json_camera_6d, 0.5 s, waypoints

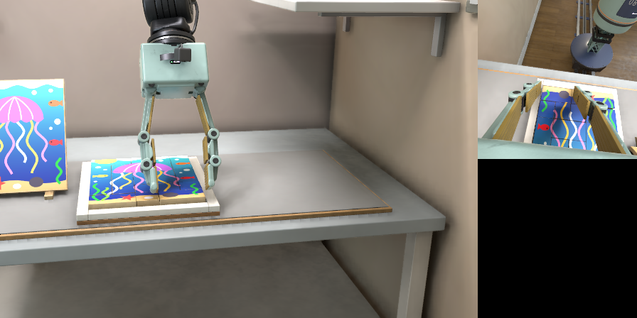R -101 32 1034, 10 97 -23, -98 5 -21, 85. Base. Camera 1164, 2 -95 -31
{"arm": {"position": [-0.101, 0.032, 1.034], "rotation": [0.190, -0.243, -0.951, -0.977, 0.049, -0.208], "gripper": 0.085}, "base": [0.000, 0.000, 0.000]}

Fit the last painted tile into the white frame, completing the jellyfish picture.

{"arm": {"position": [-0.090, -0.025, 0.965], "rotation": [0.191, -0.242, -0.951, -0.977, 0.048, -0.208], "gripper": 0.085}, "base": [0.000, 0.000, 0.000]}
